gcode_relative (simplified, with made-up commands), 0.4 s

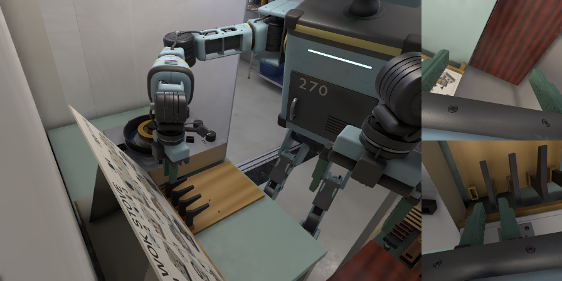R 562 -210 915, 3 -1 -100, 24 97 0, 20. L 520 192 1098, 0 0 -100, 0 100 0, 110. Base. Camera 912 192 1426, -64 -50 -59, -66 75 8

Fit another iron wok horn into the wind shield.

T1 G91 G1 X-0.6 Y-0.5 Z-33.6
